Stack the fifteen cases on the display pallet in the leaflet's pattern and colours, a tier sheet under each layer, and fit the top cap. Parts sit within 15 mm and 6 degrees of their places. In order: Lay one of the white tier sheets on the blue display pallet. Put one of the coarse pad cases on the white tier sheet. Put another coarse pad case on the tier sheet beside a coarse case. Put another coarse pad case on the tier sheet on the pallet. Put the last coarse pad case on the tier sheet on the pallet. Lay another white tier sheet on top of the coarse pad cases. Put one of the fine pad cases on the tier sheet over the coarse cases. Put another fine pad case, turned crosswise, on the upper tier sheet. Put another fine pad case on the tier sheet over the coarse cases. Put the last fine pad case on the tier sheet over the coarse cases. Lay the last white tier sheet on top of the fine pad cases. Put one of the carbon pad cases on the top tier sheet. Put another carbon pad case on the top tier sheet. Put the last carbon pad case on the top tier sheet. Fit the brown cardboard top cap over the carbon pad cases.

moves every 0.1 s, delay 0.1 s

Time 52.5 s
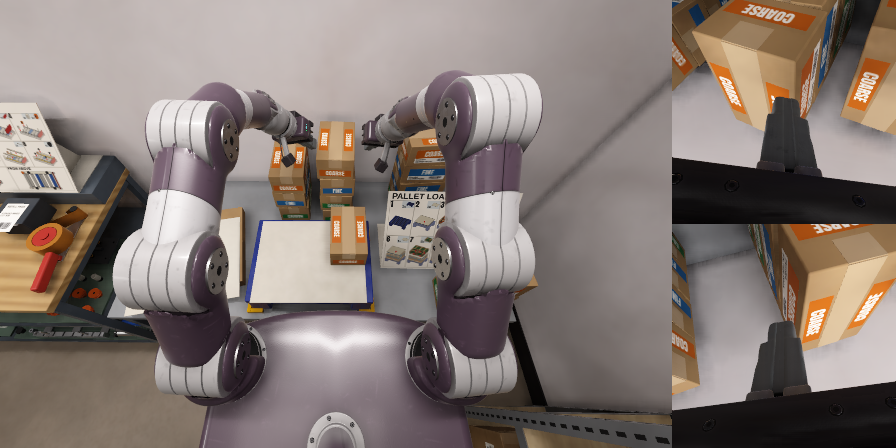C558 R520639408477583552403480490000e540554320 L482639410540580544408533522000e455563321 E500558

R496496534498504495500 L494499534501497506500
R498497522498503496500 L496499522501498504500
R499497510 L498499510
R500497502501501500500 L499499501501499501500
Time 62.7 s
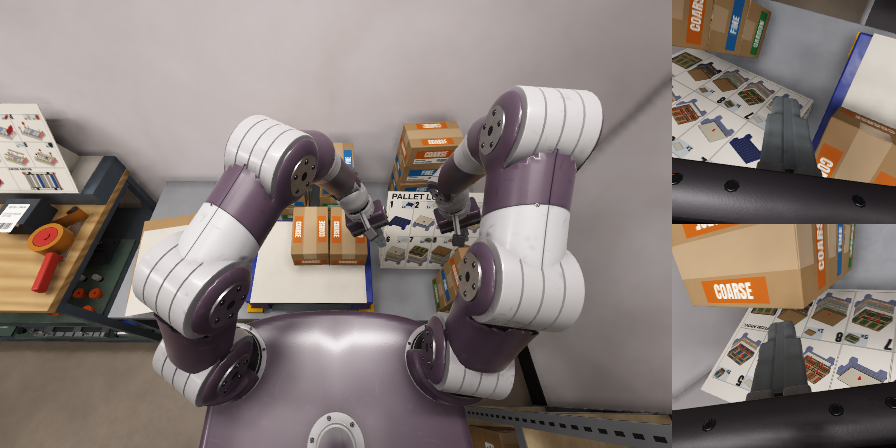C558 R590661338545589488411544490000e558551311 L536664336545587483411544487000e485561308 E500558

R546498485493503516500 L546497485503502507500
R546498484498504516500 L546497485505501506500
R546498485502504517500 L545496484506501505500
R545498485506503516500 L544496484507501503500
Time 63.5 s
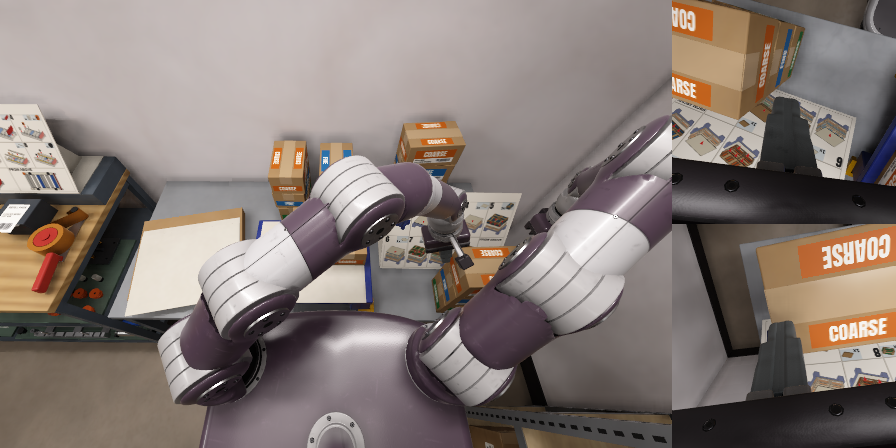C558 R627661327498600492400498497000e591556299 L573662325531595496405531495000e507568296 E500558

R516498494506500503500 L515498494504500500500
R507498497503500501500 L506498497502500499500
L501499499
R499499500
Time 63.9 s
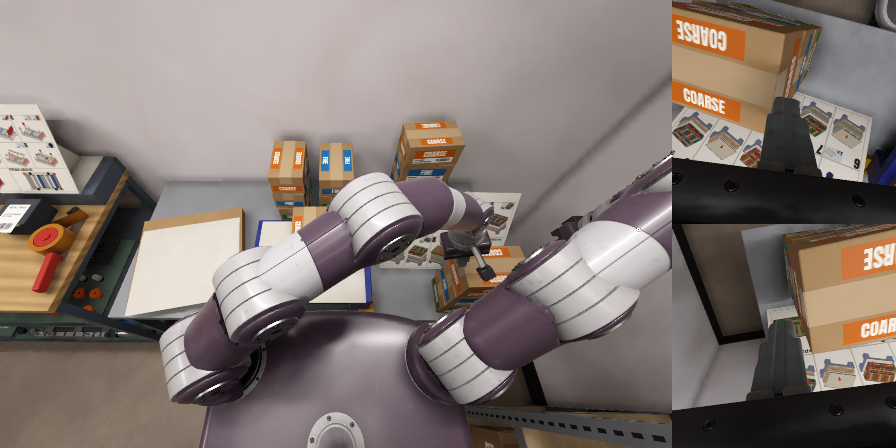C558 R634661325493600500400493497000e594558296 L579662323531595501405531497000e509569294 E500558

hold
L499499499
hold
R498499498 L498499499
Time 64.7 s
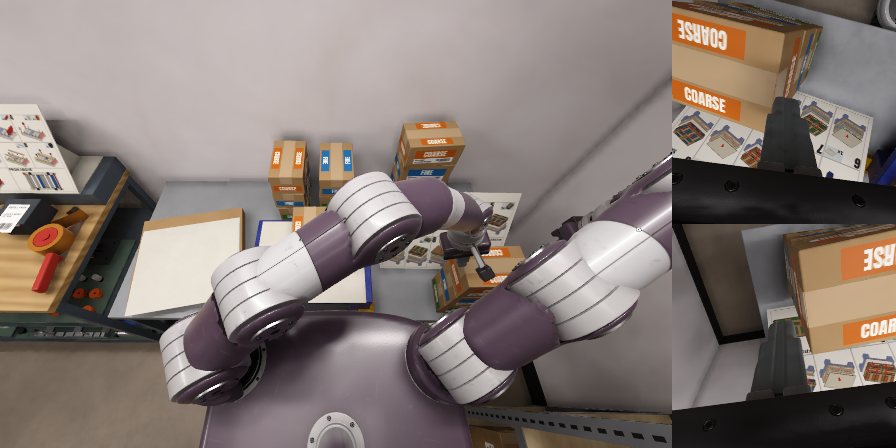C558 R634661325493600499400493497000e595557296 L579661323531595501405531497000e509569294 E500558

hold
R498508499 L498508499
R497517498 L498518499
R498524499 L498526500
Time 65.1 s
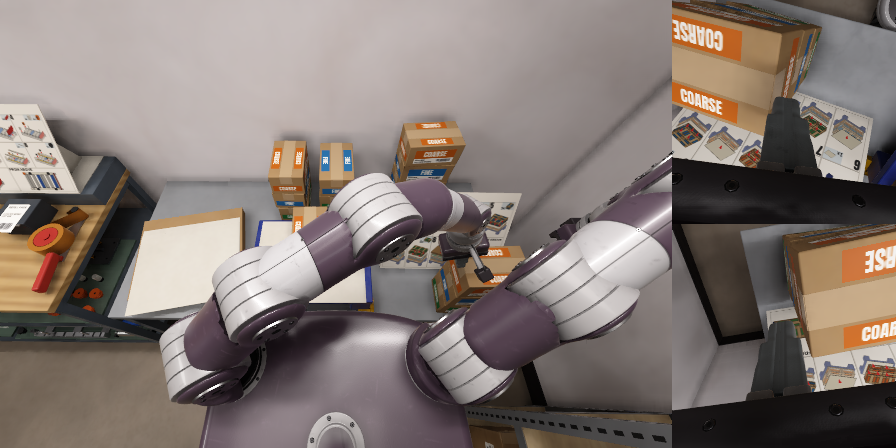C558 R633665325493600499400493497000e596559297 L579665323531595501405531497000e511571295 E500558

R499527499 L498528500
R498525499 L498525500
R498518499 L500519500
R494509499 L504510499
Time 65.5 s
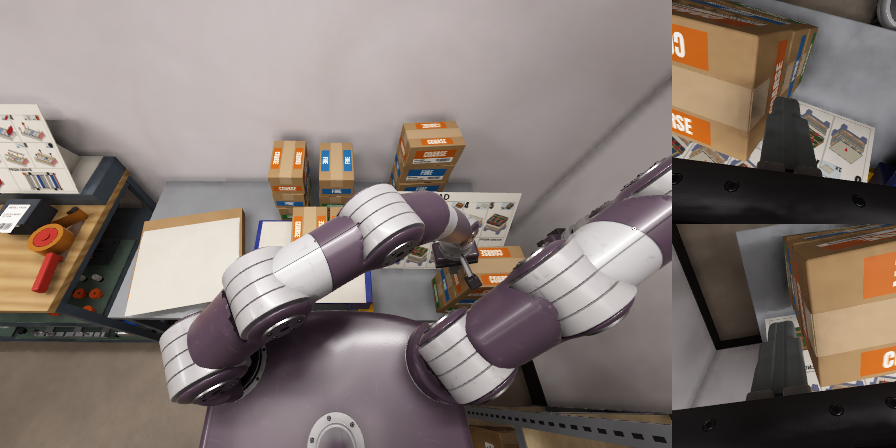C558 R633675324493600499400493497000e599566299 L579676323531595501405531497000e513578296 E500558

R490502499 L507503498
R489499499 L510498499
R490498499 L509498499
R494494499 L506494500
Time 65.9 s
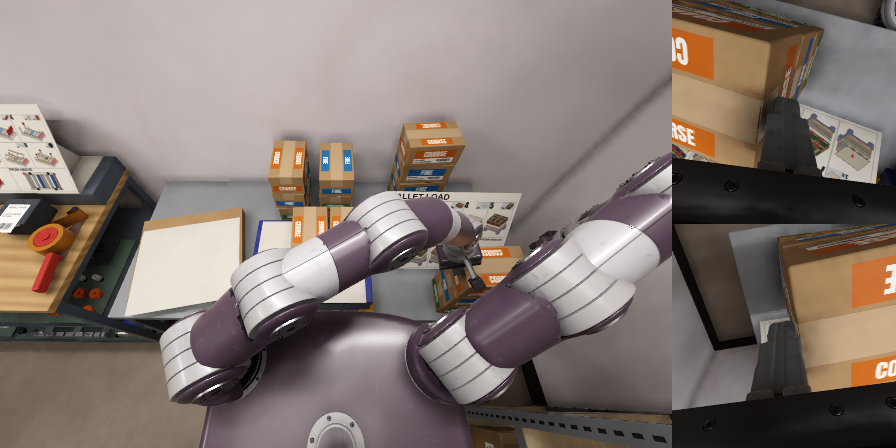C558 R630676325494600500400494496000e598564300 L582677323530595501405530497000e515581297 E500558

R496489498 L503489499
R496483498 L503481499
R496479498 L502477499
R496480498 L501479499
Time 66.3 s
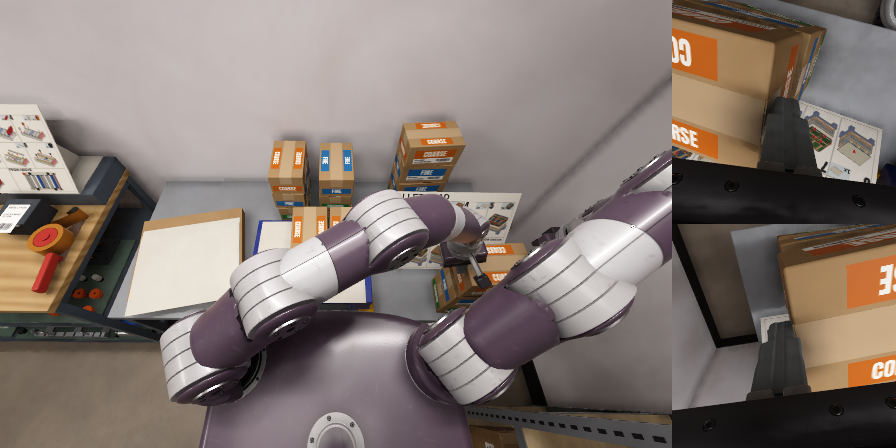C558 R629670324494600500400494497000e595560298 L582672323530595501405530496000e514578296 E500558

R496485499 L502483500
R497492499 L502490500
hold
R497499498 L502497499
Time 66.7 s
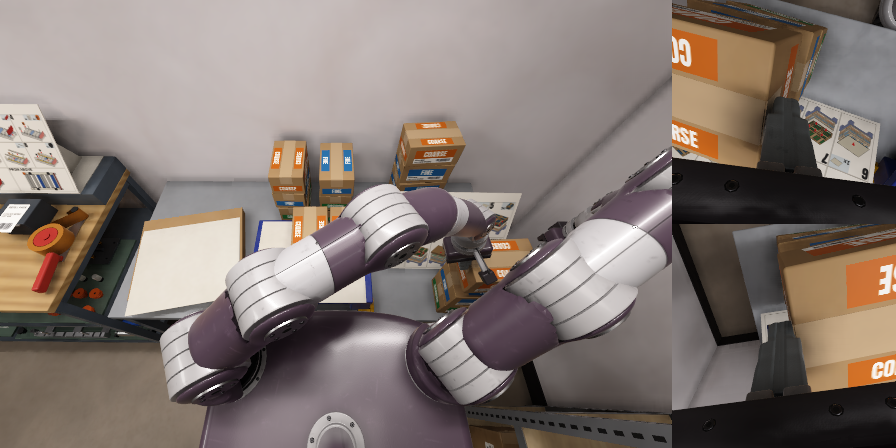C558 R629666325494600500400494497000e594558297 L583668323530595501405530496000e513576295 E500558

hold
R495499498 L500497499
R487499498500500502500 L493497499
R477499498500500503500 L483496499
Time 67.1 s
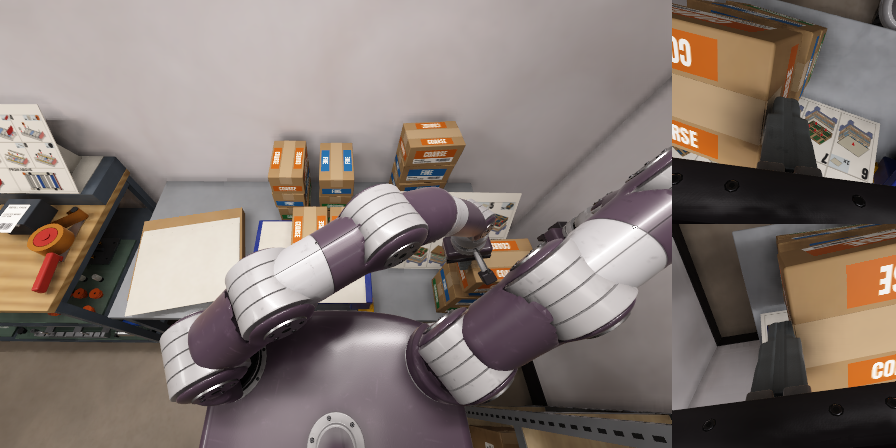C558 R629666325494600500400494497000e594558297 L582668323530595501405530497000e513575295 E500558

R464499498500500505500 L470496500500500497500
R452498499500500506500 L459496500501501496500
R444498499500501507500 L452496500501501497500
R440498498500501508500 L448496501500500497500
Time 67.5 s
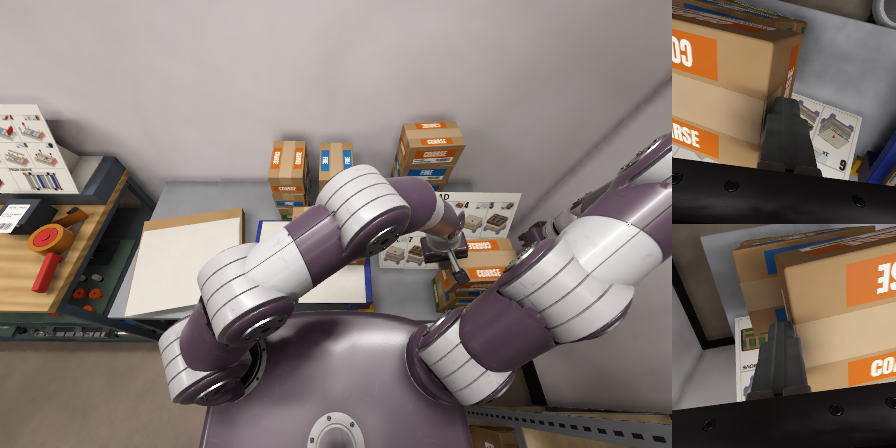C558 R611666325488599500401488497000e586553298 L565667323533594501406533498000e503565296 E500558

R439499497500500509500 L447496501500500497500
R439499498499500509500 L447496501500501497500
R439499498499501509500 L447497500500501497500
R439499497500501509500 L446497500501501497500
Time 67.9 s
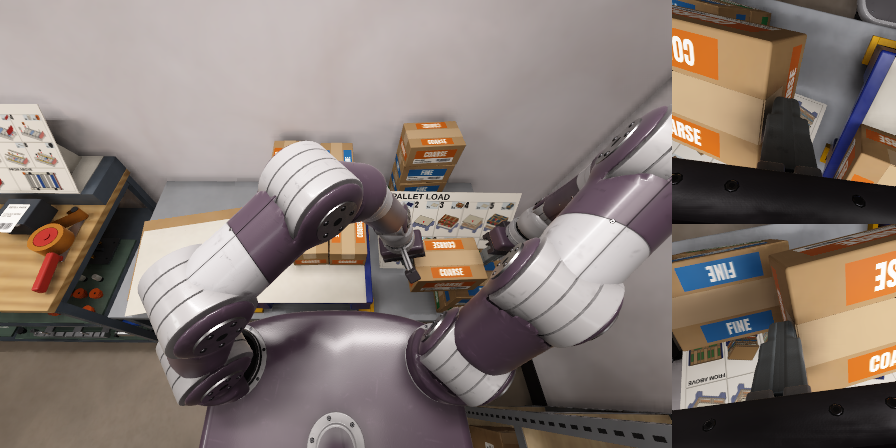C558 R587666325478598500402478498000e577549299 L541667323537593500407537498000e488558295 E500558

R439499497500500508500 L446497500501501497500
R439498497499500508500 L447498500
R439499498499501509500 L448499500500500498500e468495495
R439500498500501510500e488502503 L448499501500500497500e469496496
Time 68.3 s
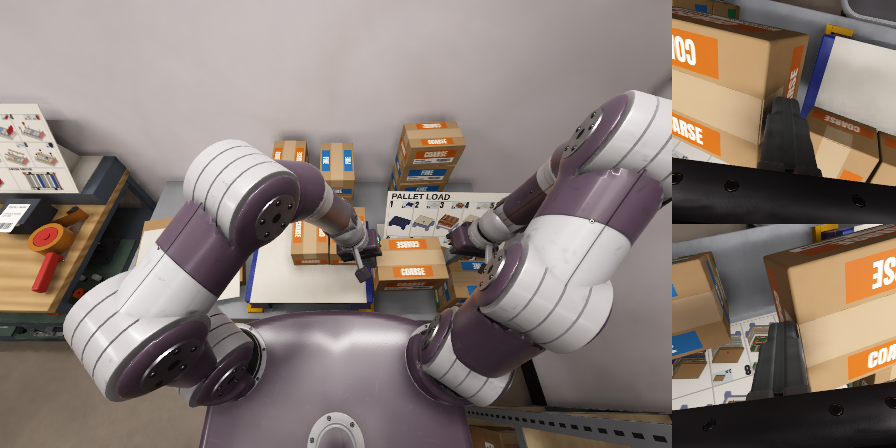C558 R566666324471596500404471499000e570547300 L521666324540592500408540499000e476556293 E500558

R438499497500500510500 L448499500501501497500e471495499
R440499498500500509500e477499513 L450499500501501497500e475493504
R445499497499500508500 L455500500500501497500e478496506
R451500497499500508500 L462501500e480498505
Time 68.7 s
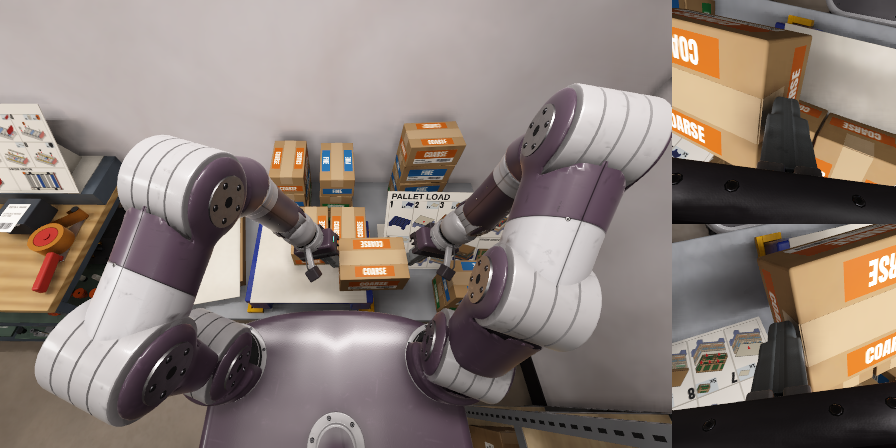C558 R541667324462592501408462499000e558547304 L495666324544590500410544500000e461554294 E500558

R456502498500500508500 L466502499501500498500e482500505
R459505498500500507500e482508510 L470505499501500497500e483504506
R466514498500500506500 L477515499
R475524498 L486525499
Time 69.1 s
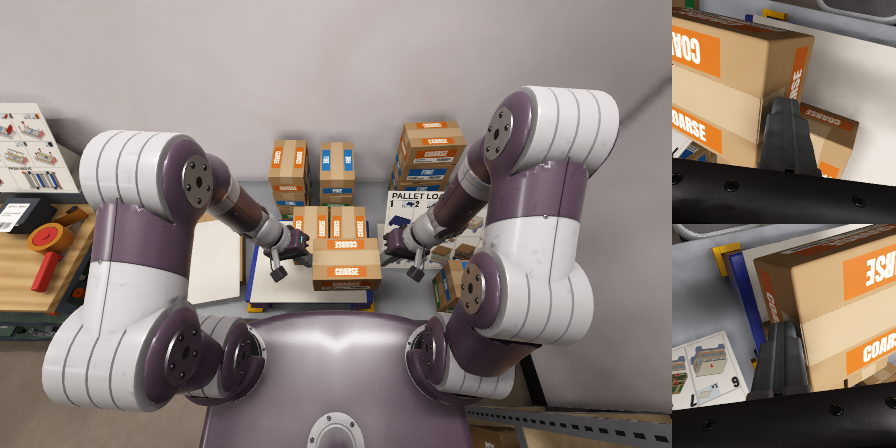C558 R526669324457590501410457500000e550550308 L480669325546589501411546500000e453555297 E500558

R485531498500500504500 L495532498
R492534499500500504500 L502534498
R495535499 L505535498
R495533499 L505534498
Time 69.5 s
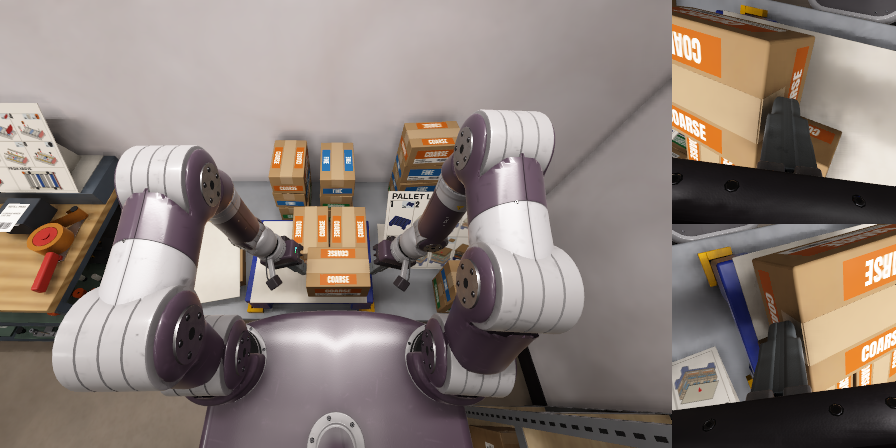C558 R523684324454589501411454500000e549564316 L478684325546589500411546500000e452567304 E500558

R495527499 L504527498500500498500
R495519499 L504519498
R495510500 L504510498
L504503498
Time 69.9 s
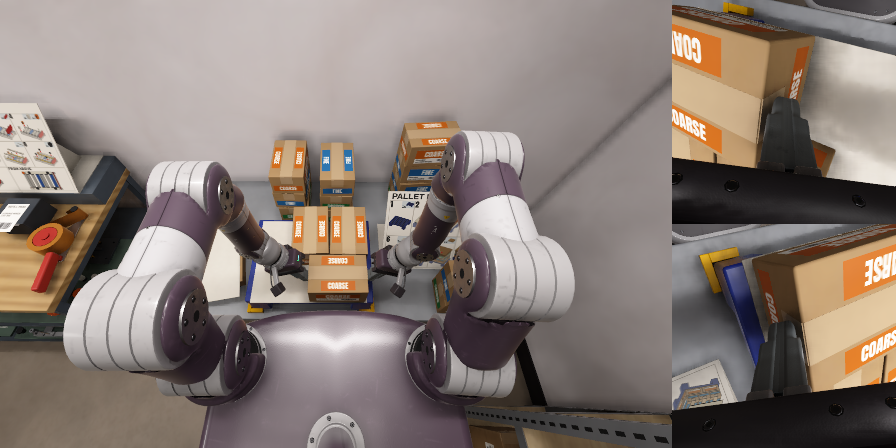C558 R523693324454589501411454500000e550573319 L478693325546589500411546500000e452575307 E500558

hold
hold
R497500502500501502500 L506501503501502498500
R498502504501502502500 L507503506
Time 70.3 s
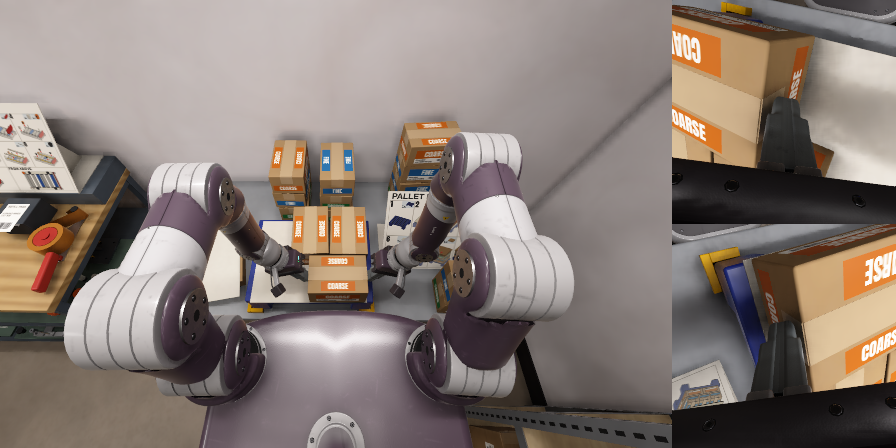C558 R523693324454589501411454501000e550573320 L478693326546589501411546501000e452575307 E500558

R497504503 L506505504501502499500
R496504501 L505505500
R497502499 L502502498
R499500499 L498500498
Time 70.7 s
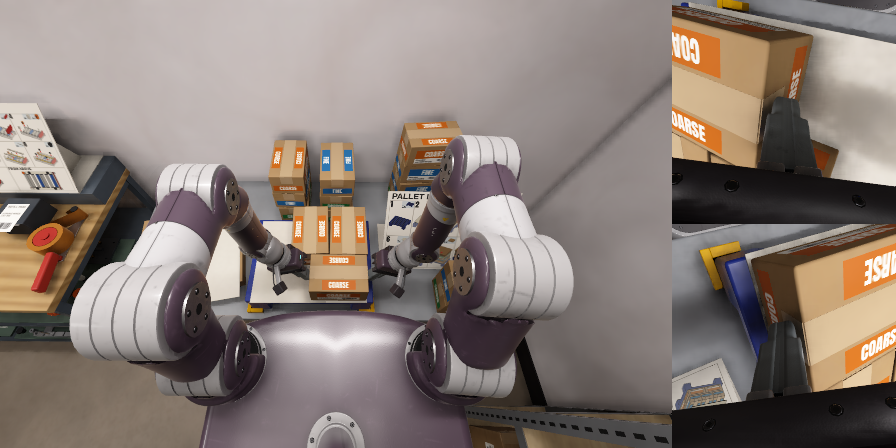C558 R524695325454589502411454501000e550575320 L478695327545589500411545503000e452577308 E500558

R501499499 L496499499500500498500
R503498500 L495497499
R503490500 L496489499
R502481500 L498481500
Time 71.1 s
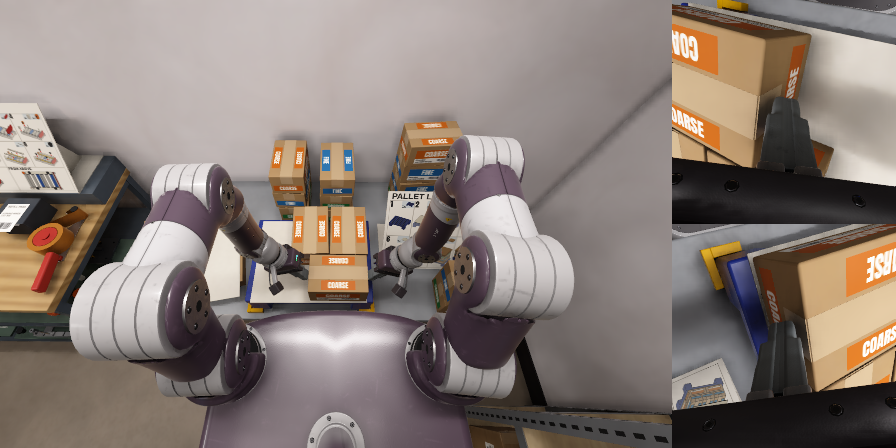C558 R525693325453588502412453501000e552573319 L477694327547588500412547503000e450576308 E500558

R501471501 L499471502501501500500
R501465506501501499500 L500466507502501501500
R501469516501503498500 L501469520504503502500
R500476526502505497500 L503476534506505503500
